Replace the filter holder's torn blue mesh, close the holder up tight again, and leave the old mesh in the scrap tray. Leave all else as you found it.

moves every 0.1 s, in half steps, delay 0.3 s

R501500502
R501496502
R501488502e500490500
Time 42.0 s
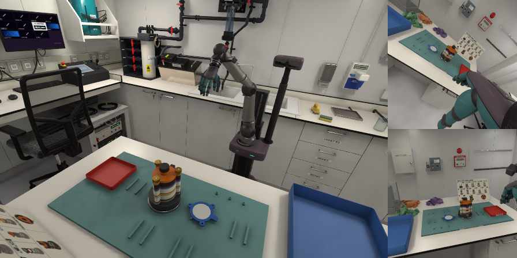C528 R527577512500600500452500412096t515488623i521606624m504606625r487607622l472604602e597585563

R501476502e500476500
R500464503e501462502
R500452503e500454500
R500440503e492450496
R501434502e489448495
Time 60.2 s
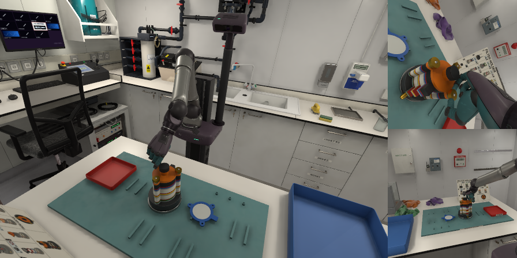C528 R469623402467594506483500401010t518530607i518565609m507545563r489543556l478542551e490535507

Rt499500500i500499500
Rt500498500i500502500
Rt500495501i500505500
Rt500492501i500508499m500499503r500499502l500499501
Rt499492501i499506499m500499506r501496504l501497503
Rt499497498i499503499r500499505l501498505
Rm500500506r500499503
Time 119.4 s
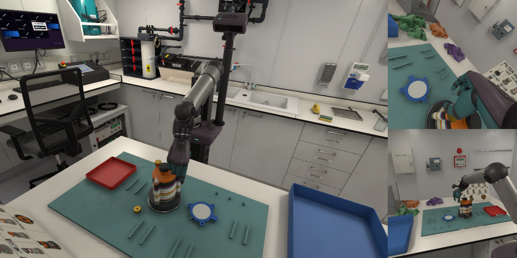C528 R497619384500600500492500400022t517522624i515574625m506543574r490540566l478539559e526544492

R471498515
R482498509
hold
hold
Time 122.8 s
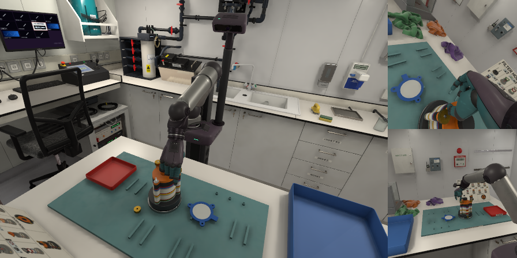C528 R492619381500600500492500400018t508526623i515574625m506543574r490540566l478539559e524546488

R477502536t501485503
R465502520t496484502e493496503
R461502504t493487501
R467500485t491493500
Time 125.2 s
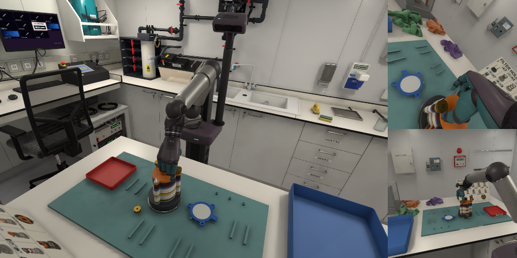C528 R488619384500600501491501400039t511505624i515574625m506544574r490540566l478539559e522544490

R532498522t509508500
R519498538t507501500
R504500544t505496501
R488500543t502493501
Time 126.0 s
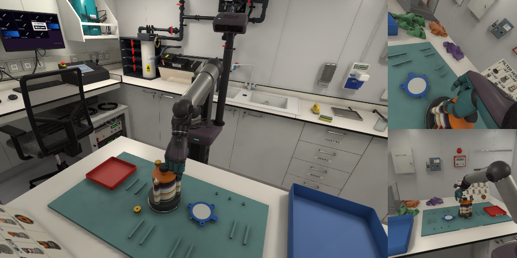C528 R494619387500600500492500400019t521525624i515574625m506543574r490540566l478539559e525543493

R482500468t495503500
R497498463t498504500e506522464
R510498464t501506499
R525498471t504505499
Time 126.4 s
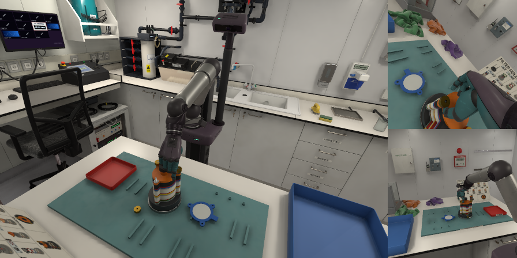C528 R488619387500600501491501400031t513513625i515574625m506544574r490540566l478539559e522542492

R535498480t505504500
R543498501t506501500
R542498521
R531498537t501499500
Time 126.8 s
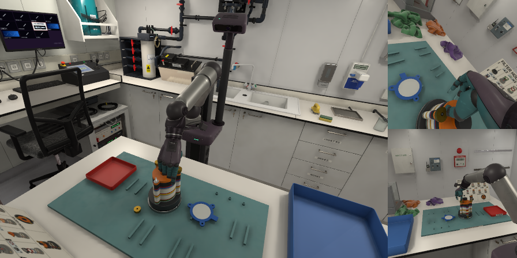C528 R490619380500600501492501400023t511521623i515574625m506544574r490540566l478539559e523546487

R518498547t500498501
R499498549t499498501
R487498545
R473498536
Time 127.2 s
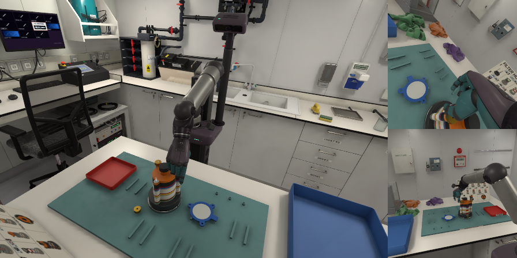C528 R497619383500600500492500400023t516521624i515574625m506543574r490540566l478539559e526545490

R465498526
R471498515
R482498509
hold
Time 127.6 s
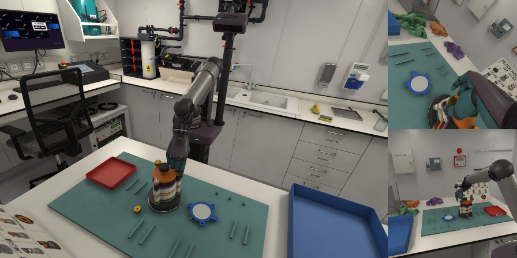C528 R495619390500600500491500400025t515519625i515574625m506543574r490540566l478539559e525541496

hold
hold
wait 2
R498498501
hold
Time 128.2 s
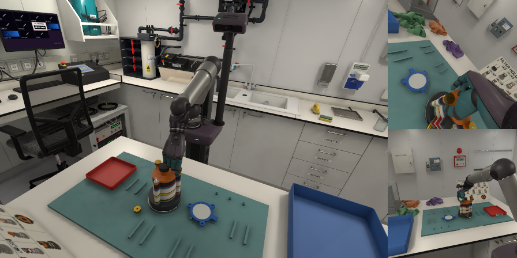C528 R492619391500600500491500400025t515519625i515574625m506544574r490540566l478539559e523540496

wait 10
R488498492e503508484
R479498478e498514471
R475500467e496520461
R481498462e496522461
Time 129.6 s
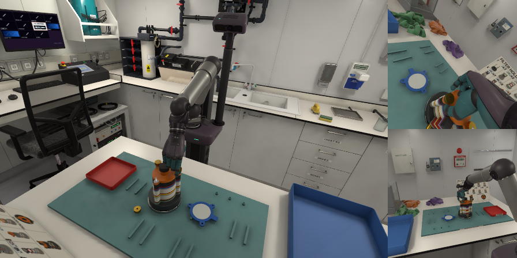C528 R492619391500600500491500400025t515519625i515574625m506543574r490540566l478539559e523540496

R496498461498498501500t501505499e499522464
R511498462e506522470
R527498469t505505499
R537500480t506503500
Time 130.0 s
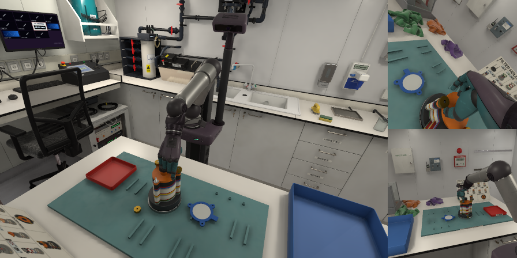C528 R488619386500600501491501400029t512515625i515574625m506543574r490540566l478539559e523543491

R545500500
R542498521t503499501
R533496537t500498501
R518498547t498498500
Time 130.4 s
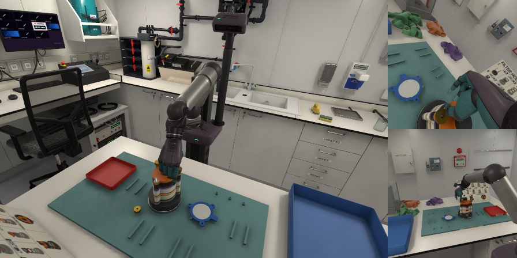C528 R491619380499600500492500400022t515522624i515574625m506544574r490540566l478539559e524546487

R501498549t498498500
R485498546
R473498536
R464498524
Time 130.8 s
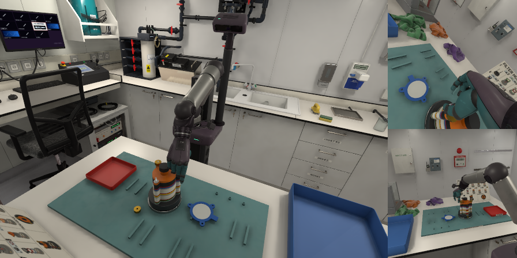C528 R497619384499600500492500400024t516520625i515574625m506543574r490540566l478539559e526544492

R460498502
R461500482
R468500467e495520459
R479498461e501524457
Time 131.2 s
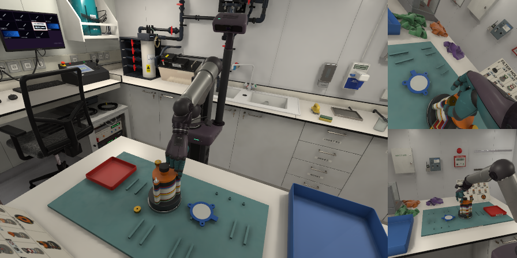C528 R494619390499600500492500400025t515519624i515574625m506544574r490540566l478539559e524541496

R496498461t501504500
R512498463t503505500
R527498470t504504500
R537498480t505503500
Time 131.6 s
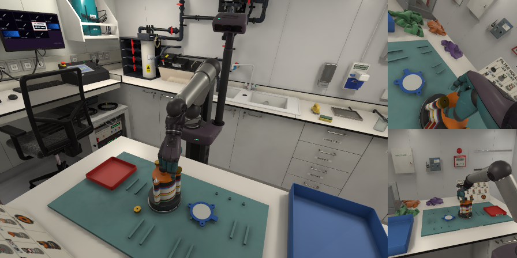C528 R488619386499600500492500400028t512516624i515574625m506543574r490540566l478539559e522543491

R544500498t505500500
R544498520t504498500
R533498537t500498500
R518498547t498498500
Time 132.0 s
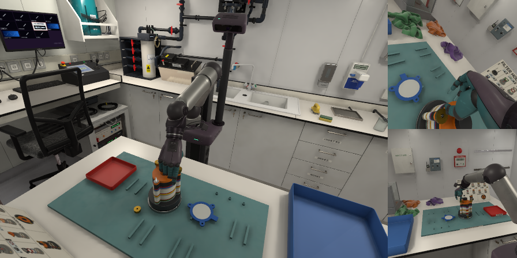C528 R491619380499600500492500400022t514522624i515574625m506544574r490540566l478539559e524546487

R499498549
R485498546
R473498536
R464498524
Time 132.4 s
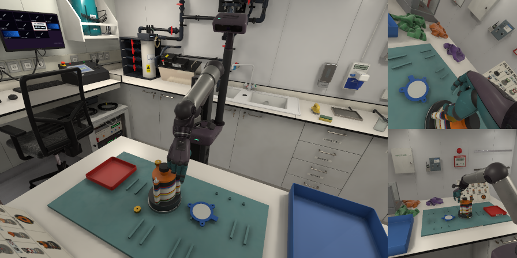C528 R497619384499600500492500400024t516520624i515574625m506544574r490540566l478539559e526544492

R460498502
R461500482
R468500467e495520459
R479498461e499524458
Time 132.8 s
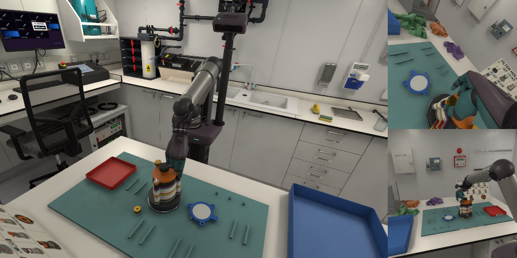C528 R494619390499600500492500400024t515520624i515574625m506544574r490540566l478539559e524541496

R496498461e505524462
R512498463t503504500
R527498470t504504500
R539498479t506503500
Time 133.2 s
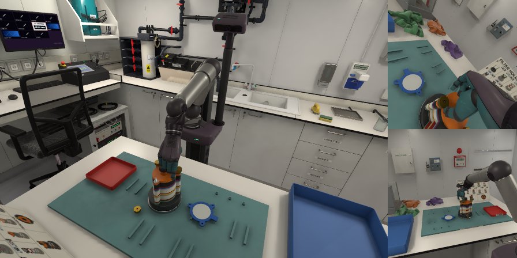C528 R488619386499600500492500400028t512516624i515574625m506543574r490540566l478539559e523543491

R546500498
R544500520t504499501
R533498537t500498500
R518498547t498498500
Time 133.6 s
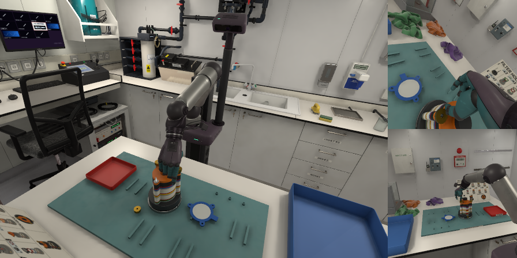C528 R491618380499600500492500400022t514522624i515574625m506543574r490540566l478539559e524546487

R499498549
R485498546
R473498536
R467498525
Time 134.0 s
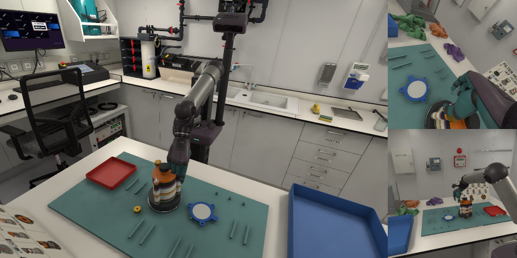C528 R497619384499600500492500400024t517520624i515574625m506544574r490540566l478539559e526544492

R471498515
hold
hold
hold
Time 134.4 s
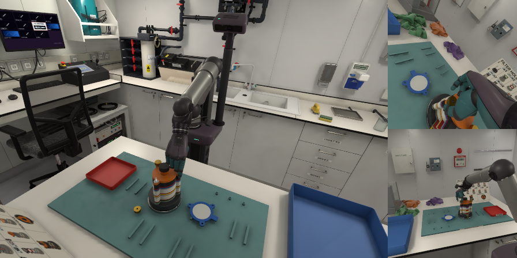C528 R494619390499600500492500400024t515520624i515574625m506543574r490540566l478539559e524541496

hold
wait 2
R498498505499526498500t500503500i500497500e536510499
R499498509499550498500t500509499i501491499m500500498r500500498l501501499
R502498510500568500500t500505499i500495499m499500500r499500500l501500500
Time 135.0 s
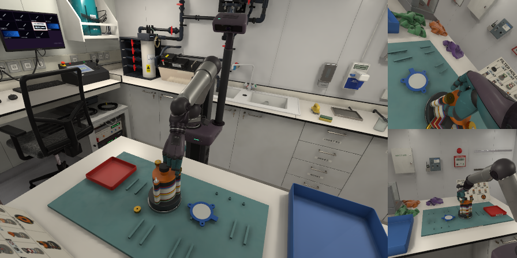C528 R492619391499600500492500400024t515520624i515574625m506544574r490540566l478539559e523540497

R502494510500570500500t501515497i502485497m500500498r500500498l500500498
R500494506498552501500t499506501i499498501m500500501r500500501l500500501
Rt499502501i499502501
Rt501513496i501485495m500501500r500501500l501500500
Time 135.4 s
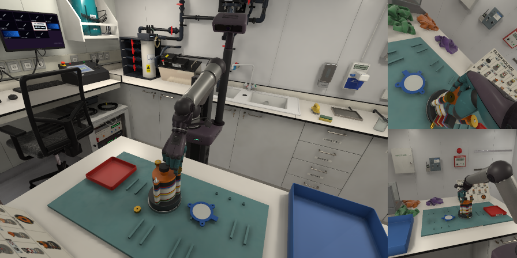C528 R492619392500600500471500404015t515526624i516568625m506543573r490540565l479539559e531543496

R497498503500504500500t505530486i506466484m500500497r500500497l500500497
Rt506542476i508458475l501500497
Ri508460477m500500497r500500497
Rt506543476i509458475m500500497r500500497l501501498
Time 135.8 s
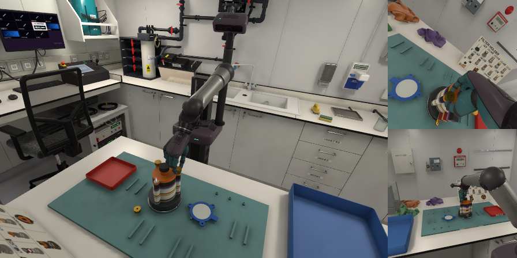C528 R492618392500600499451500413010t515530624i515566625m506543574r490540566l479539559e540548496

Ri508457475m500500497l500500498
Rm500500497r500500497l500500498
Rt507540478i509458476m500500497r500500497l500500498
Rt506539479i508459477m500500497l500501498
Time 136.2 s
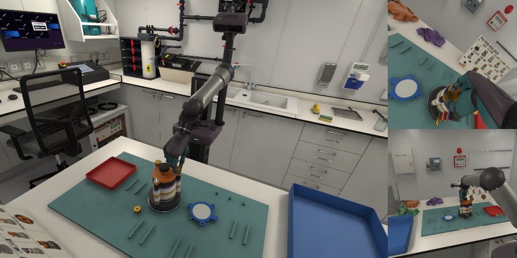C528 R492618392500600500450500413007t514532623i516565624m506544570r490540562l479539556e541548496

R499498503500494500500t506538480i508460478m500500497r500501498l500501498
R497500503500460500500t506537481i508461480l500501498e447470507
R497500503502424499500i508462481m500501498r500501499
R497498503499396498500t506536482r499501499l500501499
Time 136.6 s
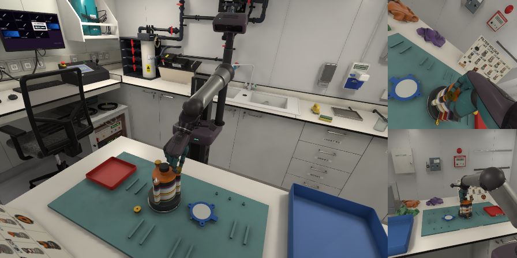C528 R492618392500600500450500413008t515532623i515565624m507544566r490540558l479540553e541548495

R499496503499382498500e361462495
R501496502497378499500t504535483i507463482r499501499
R501496502497376499500r500501499
R501496502497376497500t503534484
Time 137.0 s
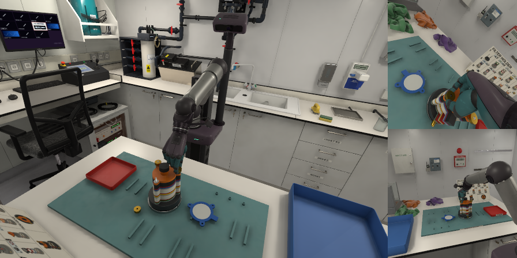C528 R492619392501600501481501402008t516532623i515565624m507545563r490541557l478541551e528541497

R499496503497382497500i507464482r500501499e428536429
R498496505497414497500t505533484
R498498505499452496500t506533485i506465483
R500498504t506532485i507466484
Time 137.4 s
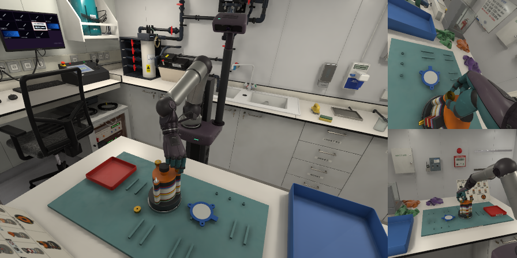C528 R492619392499600501547502412008t514532623i516565625m507545563r490542556l478542551e510541491

hold
Rt504532486i506467485
Rt504531486
R500492504t503525490i505473489
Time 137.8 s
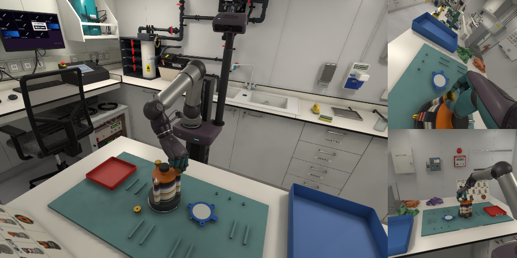C528 R492618392500600500576500435008t515531623i515564625m507545563r490543556l478542551e504544485

R500484504t503520493i504477492
R500472504t502517494i503480493
R499462503t502515495i502483494
R499464503t503513496i502484495
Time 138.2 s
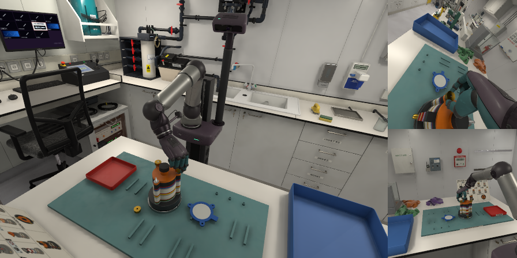C528 R492618392500600500577500436009t515531623i515565625m507545563r490543556l478542551e504545484

R499476503t502512497i502486496
R499488503t502512497i502487496
Rt501512497i502488497
Ri502489497
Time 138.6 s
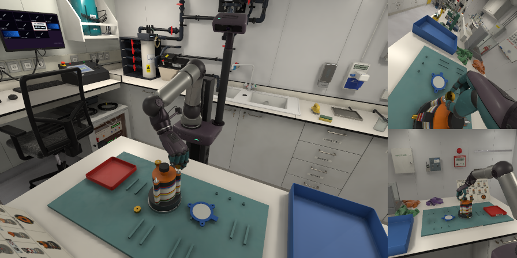C528 R492613392501600500577500436010t515530623i515564625m507545563r490543556l478542551e503544486

hold
Rt501511497i501489497
hold
hold
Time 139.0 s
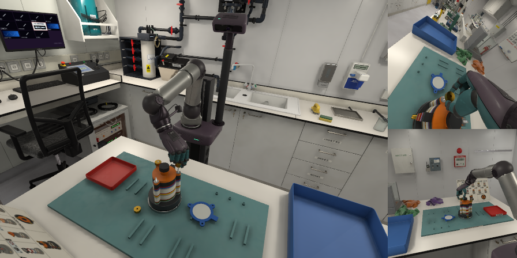C528 R492612392501600500577500436010t515529624i516564625m507545563r490543556l478542551e503544486

R500482504
R501470508500502500500
R517476534498514501500
R537498565498528501500
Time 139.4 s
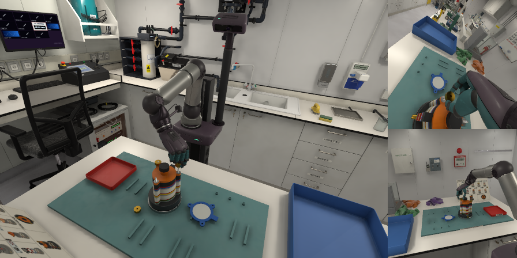C528 R492612392501600500577500436010t515529624i515565625m507545563r490543556l478542551e503544486

R557534594499540503500
R562570609501546502500e534450618
R556610597500540500500
R541638574500532500500
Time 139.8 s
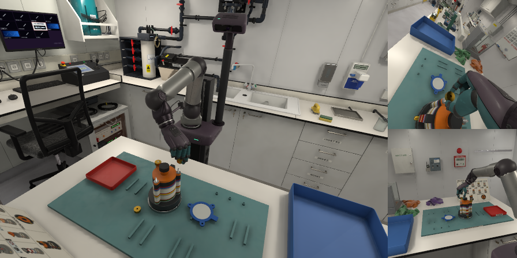C528 R494609396500600500572500431010t515529624i515565625m507545563r490543556l478542551e505540492

R524656547500520500500
R512662526
R500648513501504502500e499532423
R498624507e498534426
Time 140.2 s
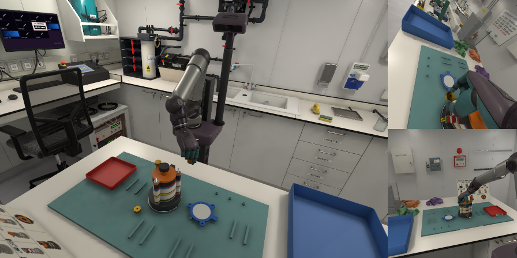C528 R504624411500600500554499416010t515529624i515565625m507545563r490543556l478542551e510534507

R498588505
R498556505
R498530505
hold
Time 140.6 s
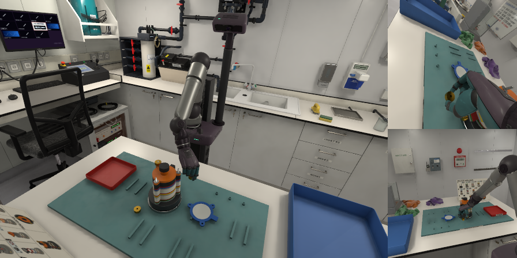C528 R505649413500600500551500414010t515529624i515565625m507545563r490543556l478542551e509538497

hold
hold
hold
hold
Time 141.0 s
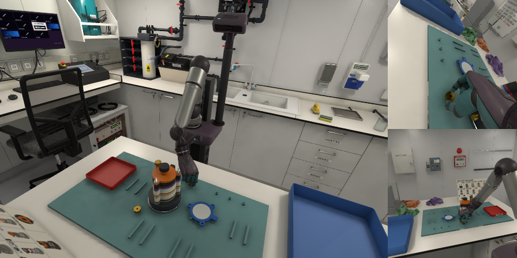C528 R505657414499600500551500414010t515529624i515565625m507545563r490543556l478542551e509540492

Rt500508498i501492498
Rt500503499i500497499
Rt500499500i500501500
Rt500497500i500503500
Rt500495500i500505500
Rt500492500i500508500m500499505r500498504l500499504
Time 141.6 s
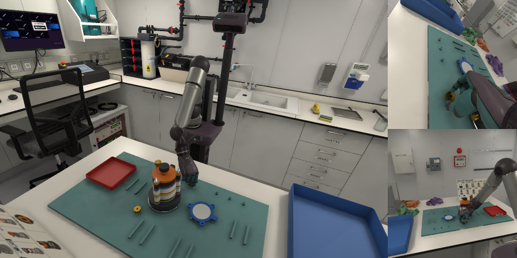C528 R505657414499600500551500414011t515529624i515565625m507545563r490543556l478542551e509540492

Rt500494500i500506500m500498507r500499504l500499503
Ri500503500m500498508r500498507l501498506
Rm500500506l500499503
Rm500501504r500500504l500500503
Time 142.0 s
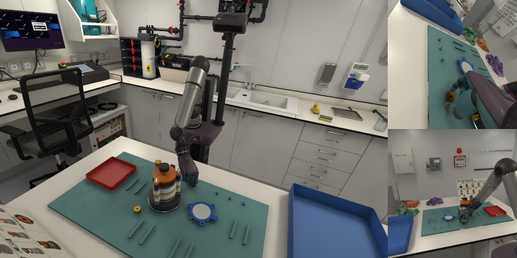C528 R505657414499600500551500414019t515524624i515570625m507544564r490542556l478541552e509540492

Rm500501503r500500502l500500502
Rr500500502
hold
Rr500500502l501500501
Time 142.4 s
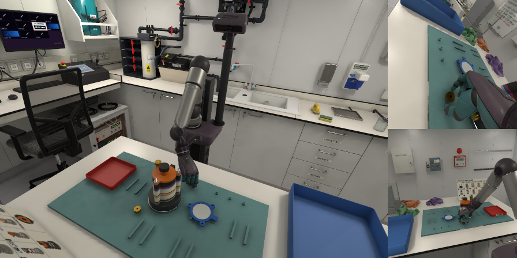C528 R505657414499600500551500414023t514520624i515573625m507543573r490541564l478540557e509540492

R499496503
R501482502
R501460502
R501420502
R499382503
R496350501500504500500
